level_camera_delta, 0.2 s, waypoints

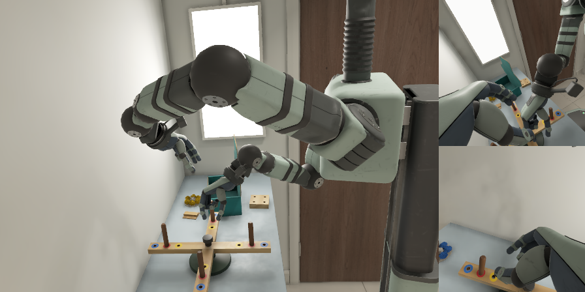R -64 491 782, -15 84 -51, -95 2 30, 16, tips 13 19 104, 13 59 106, 6 36 63, -9 34 55. L -94 322 773, 48 88 -4, -7 0 -100, 53, tips 12 -7 105, 20 -72 106, 6 -72 105, -9 -34 55. Base. Camera 720, -3 34 94, 100 8 0

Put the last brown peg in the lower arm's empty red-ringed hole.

done
